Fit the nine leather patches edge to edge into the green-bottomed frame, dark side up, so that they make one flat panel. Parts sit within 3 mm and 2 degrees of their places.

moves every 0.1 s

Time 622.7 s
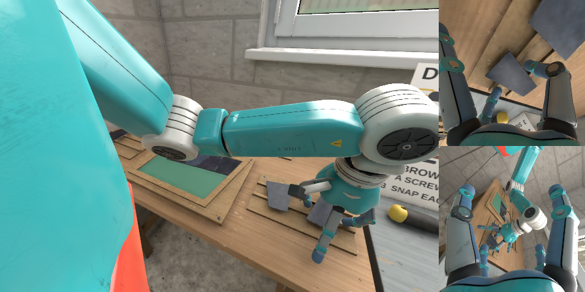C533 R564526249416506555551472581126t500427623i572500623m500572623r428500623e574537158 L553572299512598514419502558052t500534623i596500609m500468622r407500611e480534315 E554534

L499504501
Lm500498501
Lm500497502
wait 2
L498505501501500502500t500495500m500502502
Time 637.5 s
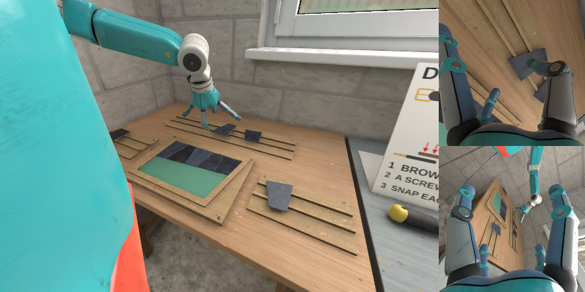C533 R564525249416506555551472581126t500427623i572500623m500572623r428500623e574537158 L494559379516593534515464592061t500537623i595500610m500462623r405500610e417489348 E554534

L512502509489460487500
L511502508489460488500
L511502508488460490500e516517500
L511503508488460491500e519515501
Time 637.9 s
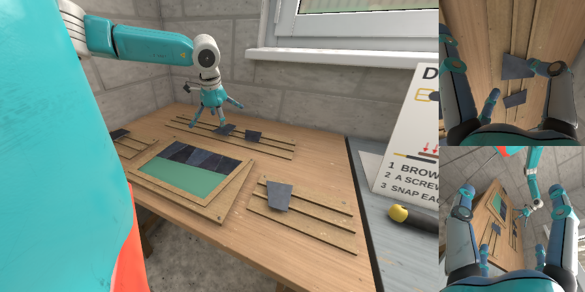C533 R564525249416506555551472581126t500427623i572500623m500572623r428500623e574537158 L499560382514596525455484588061t500537623i595500610m500462623r405500610e423498348 E554534

L511505508489461493500e520517500
L511508509490469495500
L511510508492479497500
L507507505496489499500
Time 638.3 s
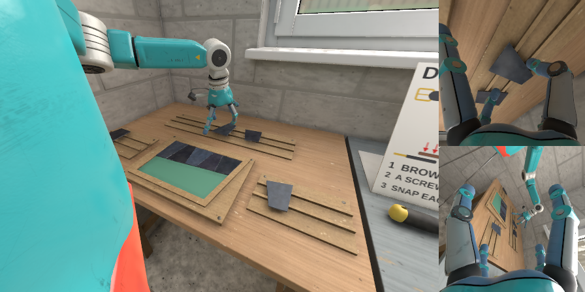C533 R564525249416506555551472581126t500427623i572500623m500572623r428500623e574537158 L503564386512598516419500559061t500537623i595500610m500462623r405500610e431505348 E554534

L502502501499496500500
hold
hold
hold
hold
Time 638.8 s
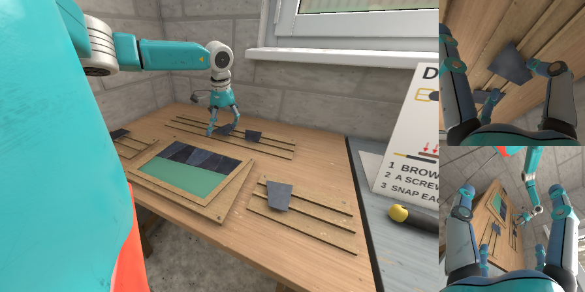C533 R564525249416506555551472581126t500427623i572500623m500572623r428500623e574537158 L504565386511598515417501556061t500537623i595500610m500462623r405500610e433505348 E554534

L500508502
L501517504
L502518503499501500500
L502513502
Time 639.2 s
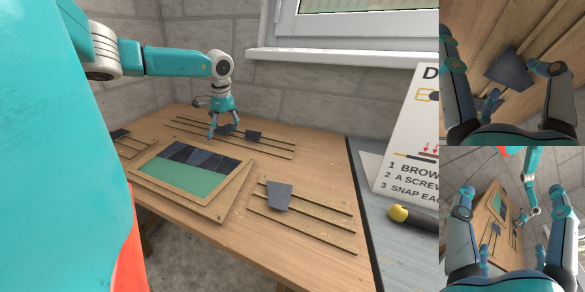C534 R564525249416506555551472581126t500427623i572500623m500572623r428500623e574537158 L504571388511598514418501557061t500537623i595500610m500462623r405500610e435508347 E554534

L501508501
L500504501
hold
hold
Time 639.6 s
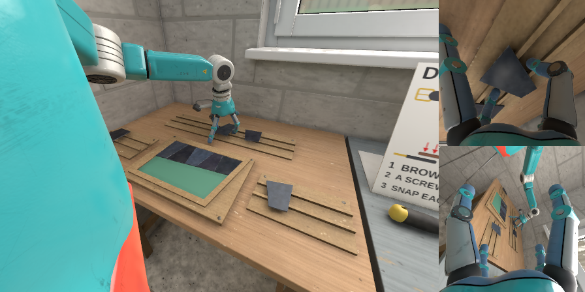C533 R564525249416506555551472581126t500427623i572500623m500572623r428500623e574537158 L505573388511598514418501557061t500537623i595500610m500462623r405500610e436509347 E554534

hold
Lt500494500i502500498m500505500
hold
Lt500494500m500505500
Lt500494500i502500498m500506500
Lt500499500m500501500
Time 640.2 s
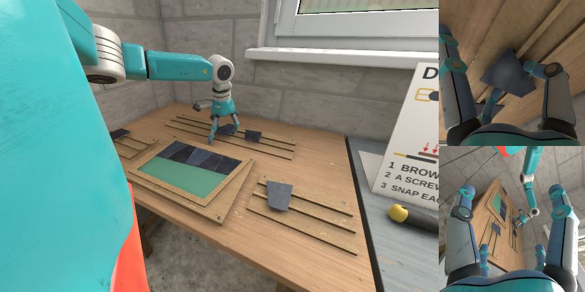C533 R564525249416506555551472581126t500427623i572500623m500572623r428500623e574537158 L505573388511598514418501557050t500531624i594500610m500467624r405500610e436509347 E554534

Lt500496498i501500499m500506498
Lt500494498i499500501m500509497r503500502
Lt500493498i497500503m500510497r505500504
Li496500503m500509498r505500504
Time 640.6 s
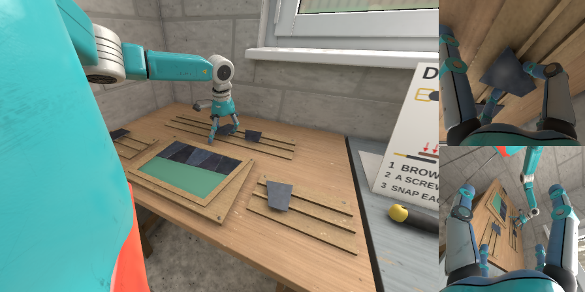C533 R564525249416506555551472581126t500427623i572500623m500572623r428500623e574537158 L505573388511598514418501557049t500530623i592500612m500468623r410500614e436509347 E554534

Li496500503r503500502
Li497500502
Li496500503
hold
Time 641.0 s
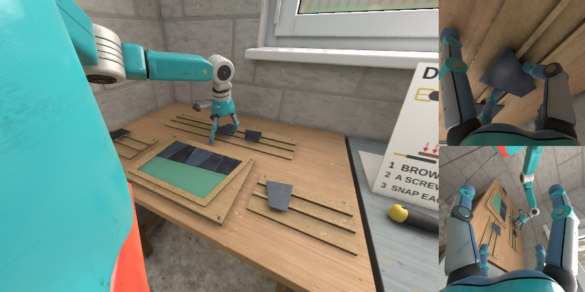C533 R564525249416506555551472581126t500427623i572500623m500572623r428500623e574537158 L505573388511598514418501557049t500530623i588500616m500468623r415500618e436509347 E554534

L499493496501501500500
L498482490502503500500
L496475482504512501500
L495477474507526503500i501500499r497500498
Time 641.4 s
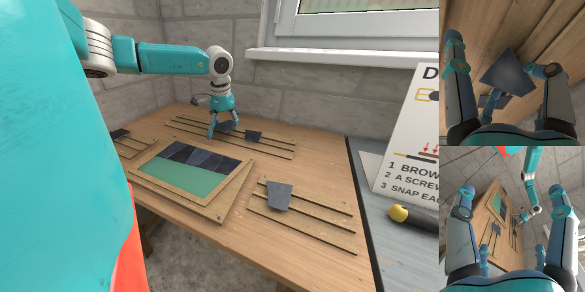C533 R564525249416506555551472581126t500427623i572500623m500572623r428500623e574537158 L504566383512598518426497567049t500530623i586500617m500468623r416500618e432506348 E554534

L494483470509536505500
L494487470509541507500
L494490470509543508500i498500501
L494493469509543508500
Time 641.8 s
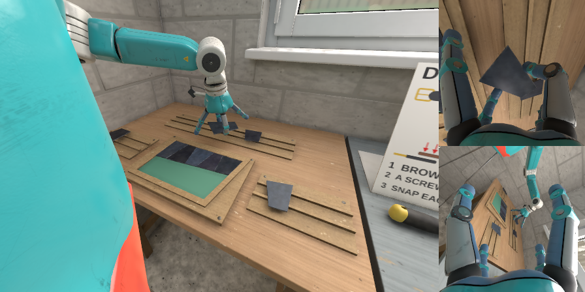C533 R564525249416506555551472581126t500427623i572500623m500572623r428500623e574537158 L502561370515596524478480596049t500530623i586500617m500468623r414500617e424499348 E554534

L493494468508542509500i497500502
L493494467506542510500i497500502
L494496466505542510500
L494497466505542510500
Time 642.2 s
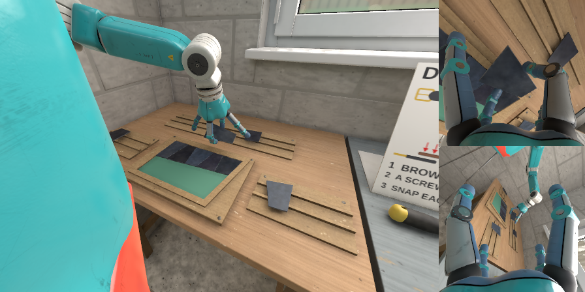C533 R564525249416506555551472581126t500427623i572500623m500572623r428500623e574537158 L499560355517596524541471586049t500530623i583500619m500468623r414500617e420493349 E554534

L494498466506543510500
L494499467505542510500
L493500467504543510500
L494501469504542510500e505495503
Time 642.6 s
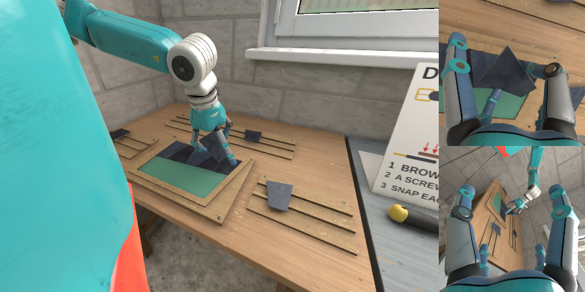C533 R564525249416506555551472581126t500427623i572500623m500572623r428500623e574537158 L496560341517596521587475542049t500530623i582500619m500468623r414500617e420490350 E554534

L495503471502542511500e509497504
L495504472500543512500e511499504
L495506472497542512500e512501504
L496508473494541512500
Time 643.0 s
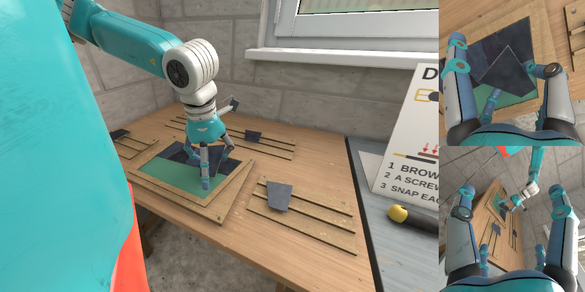C533 R564526249416506555551472581126t500427623i572500623m500572623r428500623e574537158 L494563329511599511598491482049t500530623i582500619m500468623r414500617e424489352 E554534

L496511476493533511500
L497515482494519508500
L498513488496509505500
L499506494
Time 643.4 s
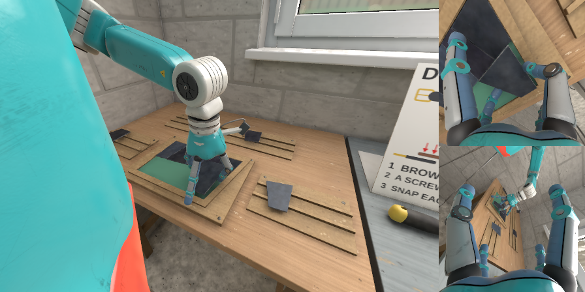C533 R564526249416506555551472581126t500427623i572500623m500572623r428500623e574537158 L493569322503600502590499457049t500530623i582500619m500468623r414500617e429494352 E554534

hold
hold
L500502500499499499500
L499505501
L499504500
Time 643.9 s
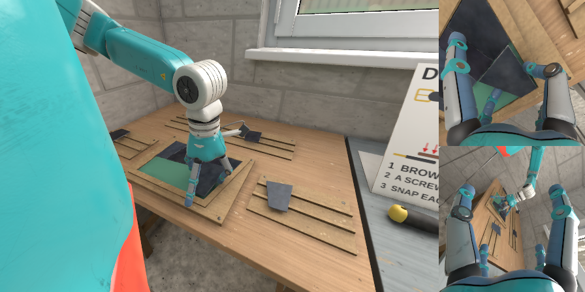C533 R564526249416506555551472581126t500427623i572500623m500572623r428500623e574537158 L493570322503600501590497457049t500530623i582500619m500468623r414500617e429494352 E554534

L500502499
L500500498
L500499498
hold
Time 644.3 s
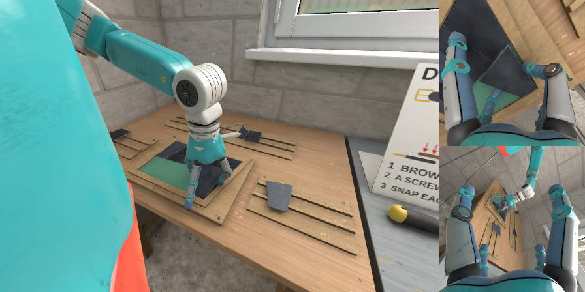C533 R564526249416506555551472581126t500427623i572500623m500572623r428500623e574537158 L493571321503600501590497457049t500530623i582500619m500468623r414500617e429495351 E554534

L500499499
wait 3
Lt500497499m500505499
Lt500501500m500501500r499500500
Lt500502500m500498500
Lt500503500m500497500
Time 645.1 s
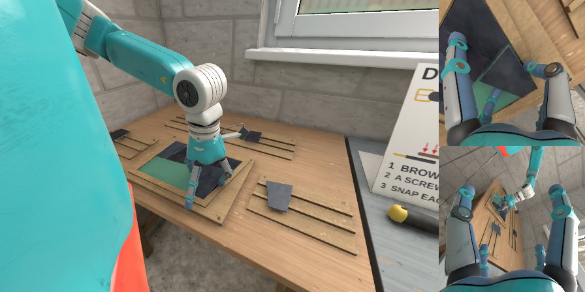C533 R564526249416506555551472581126t500427623i572500623m500572623r428500623e574537158 L493571321503600501590497457051t500532623i582500619m500467623r414500617e429495351 E554534

Lt500503500m500496500
Lt500503500i501500499r500500501
Lt500503500i507500495m500499500r495500497
Li510500493r493500495
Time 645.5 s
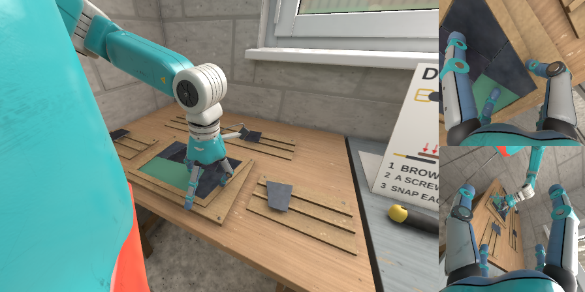C533 R564526249416506555551472581126t500427623i572500623m500572623r428500623e574537158 L493571321503600501590497457058t500535623i583500618m500464623r412500615e429495351 E554534

Lt500501500i511500492r493500494
Li508500494r494500495
Li505500496r496500496
hold
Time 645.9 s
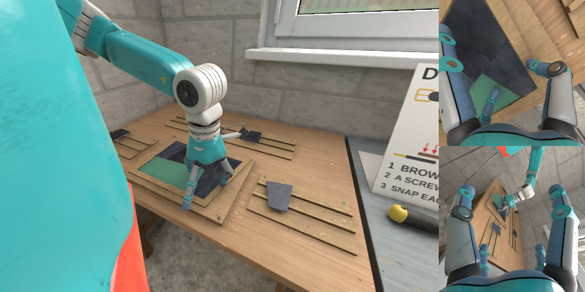C533 R564526249416506555551472581126t500427623i572500623m500572623r428500623e574537158 L493571321503600501590497457059t500536623i594500610m500464623r405500610e429495351 E554534

Li502500498
L496494501t500506500m500494500
L491485505r499500499
L480479511501500499500
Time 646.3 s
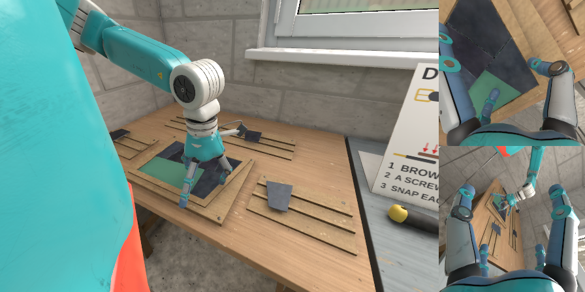C533 R564526249416506555551472581126t500427623i572500623m500572623r428500623e574537158 L491568322503600501590497457066t500540623i596500609m500460623r404500609e427492352 E554534

L467479518502501499500
L456482525502501499500
L451486528502501499500
L450489529502502499500
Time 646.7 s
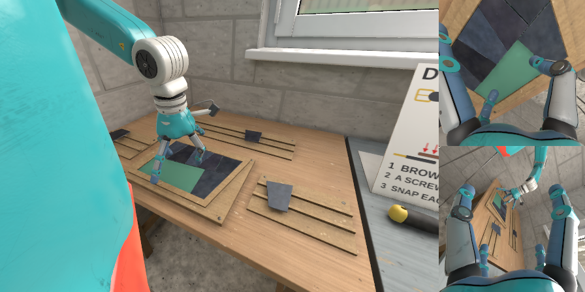C533 R564526249416506555551472581126t500427623i572500623m500572623r428500623e574537158 L475561332505600504590497456070t500542623i596500608m500458623r404500608e413470349 E554534

L449491529502502499500
L448493530502501500500
L448495530503501500500
L448497530503502499500
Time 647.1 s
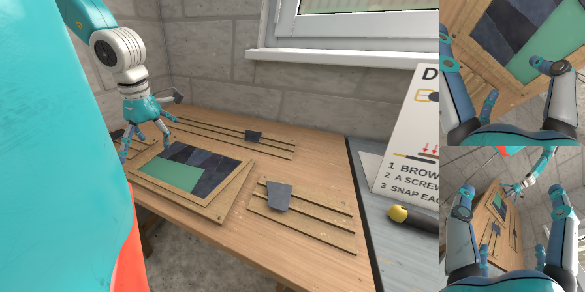C533 R564526249416506555551472581126t500427623i572500623m500572623r428500623e574537158 L453559345506600508589498454070t500542623i596500608m500458623r404500608e407447341 E554534

L448498530502502499500
L449498529502502499500
L451500528502501499500
L457501525502501499500
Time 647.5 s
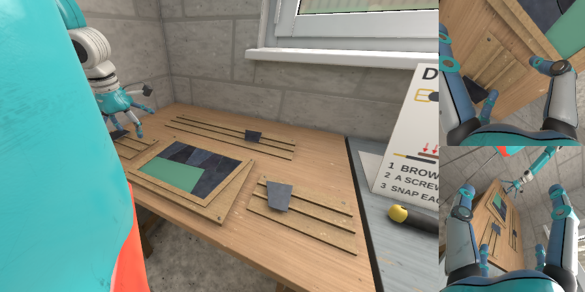C533 R564526249416506555551472581126t500427623i572500623m500572623r428500623e574537158 L432559358508599511588498452070t500542623i596500608m500458623r404500608e408437337 E554534

L466501520e498501499
L473501517502501500500
L476501515
L474502514501501500500
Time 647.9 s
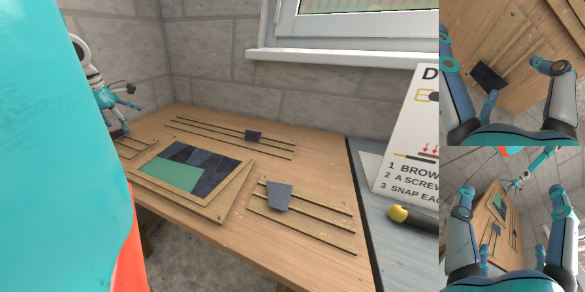C533 R564526249416506555551472581126t500427623i572500623m500572623r428500623e574537158 L419560366508599514587499451070t500542623i596500608m500458623r404500608e406438336 E554534

L473504515501501499500
L471507517501501499500
L474509516501501499500
L480512513
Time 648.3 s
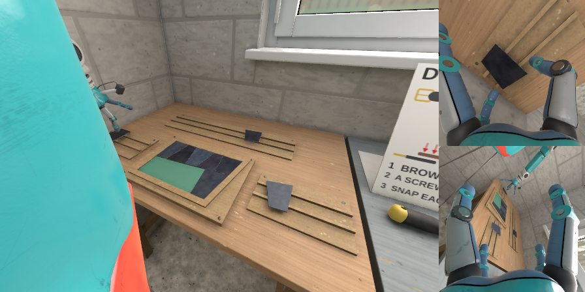C533 R564526249416506555551472581126t500427623i572500623m500572623r428500623e574537158 L408563373509598515587499450070t500542623i596500608m500458623r404500608e401444335 E554534

L488509509
L495504504
L498500500
hold
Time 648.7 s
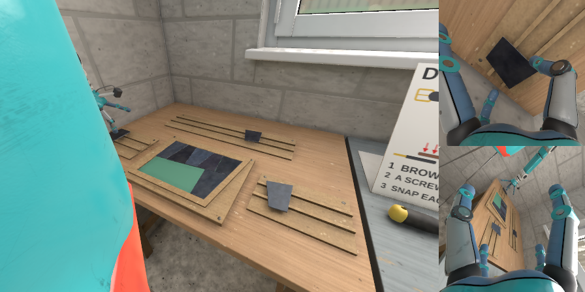C533 R564526249416506555551472581126t500427623i572500623m500572623r428500623e574537158 L404566376509598515587500450070t500542623i596500608m500458623r404500608e402447337 E554534

hold
L500505500
L501513502
L502517503
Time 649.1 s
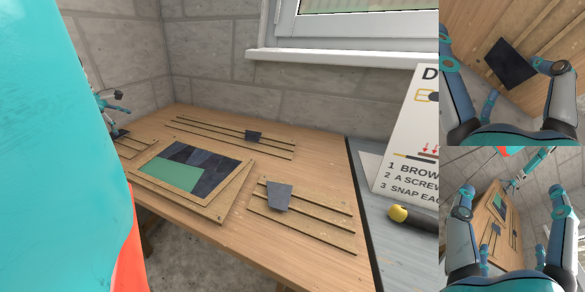C533 R564526249416506555551472581126t500427623i572500623m500572623r428500623e574537158 L405568376509598515587500450070t500542623i596500608m500458623r404500608e403449339 E554534

L502516503
L501510502
L500506500
hold
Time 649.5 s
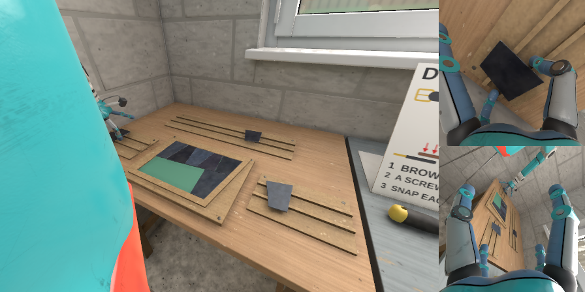C533 R564526249416506555551472581126t500427623i572500623m500572623r428500623e574537158 L405574377509598515587500450070t500542623i596500608m500458623r404500608e405454342 E554534

L500500500500500499500
hold
hold
hold
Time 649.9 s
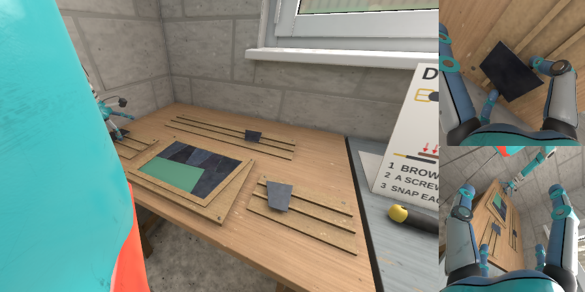C533 R564526249416506555551472581126t500427623i572500623m500572623r428500623e574537158 L405574377510598515587499450070t500542623i596500608m500458623r404500608e406454342 E554534

Lt500495500m500505500
hold
Lt500495500m500505500
Lt500495500m500505500
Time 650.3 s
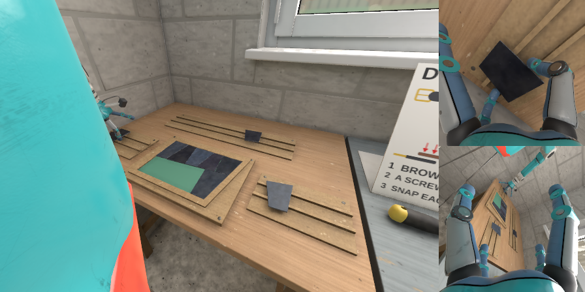C533 R564526249416506555551472581126t500427623i572500623m500572623r428500623e574537158 L405574377510598515587499450062t500538623i596500608m500462623r404500608e406454342 E554534

Lt500495500m500505500
Lt500497499i500500501m500504499r500500501
Lt500495499i497500503m500509498r502500502
Li495500504r505500504
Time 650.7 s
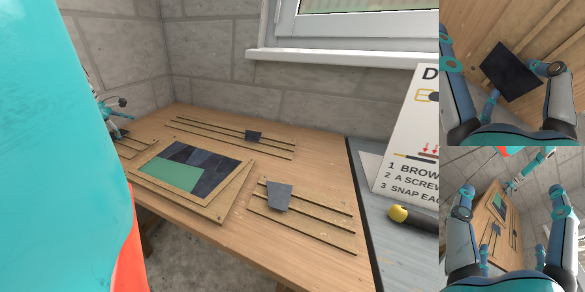C533 R564526249416506555551472581126t500427623i572500623m500572623r428500623e574537158 L405574377510598515587499450060t500536623i597500608m500463623r404500608e406454342 E554534

Lt500494499i493500506m500509498r505500504
Li495500504r505500504
Lr505500504
Li499500501r505500504
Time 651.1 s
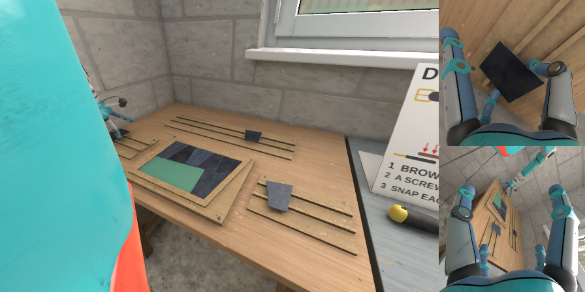C533 R564526249416506555551472581126t500427623i572500623m500572623r428500623e574537158 L405574377510598515587499450059t500536623i589500615m500464623r410500613e406454342 E554534

Lr506500504
L501497499r506500504
L505489496
L508482492499499501500r504500502
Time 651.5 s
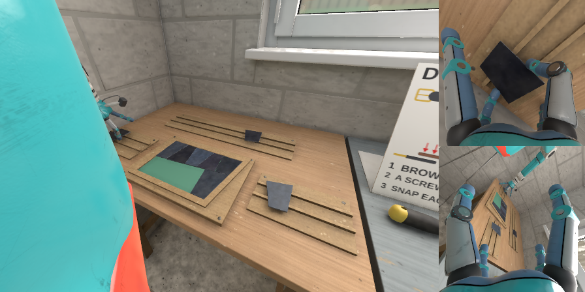C534 R564526249416506555551472581126t500427623i572500623m500572623r428500623e574537158 L406573376510598515587499450059t500536623i588500615m500464623r416500618e405452341 E554534

L513481489
L517485487499500501500
L519487487499500501500e502486496
L520488487499500501500
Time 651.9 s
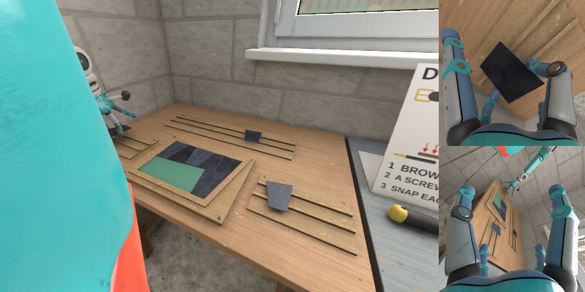C533 R564526249416506555551472581126t500427623i572500623m500572623r428500623e574537158 L412566372509599514587499451059t500536623i588500615m500464623r419500619e402446337 E554534

L525488483498499501500
L529489480498499501500
L530492479498499501500e509491502
L535493475497498501500
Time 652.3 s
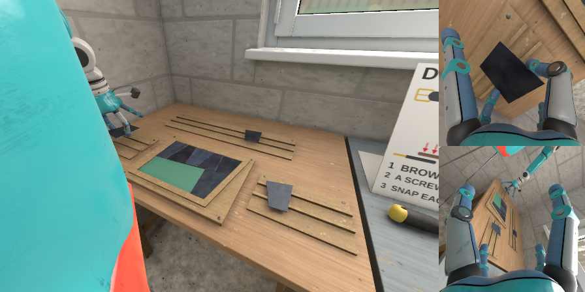C533 R564526249416506555551472581126t500427623i572500623m500572623r428500623e574537158 L424562363508599511587499451059t500536623i588500615m500464623r419500619e406441337 E554534

L543494470497497501500
L549495468497497501500
L550497466497497501500
L549499466497497501500
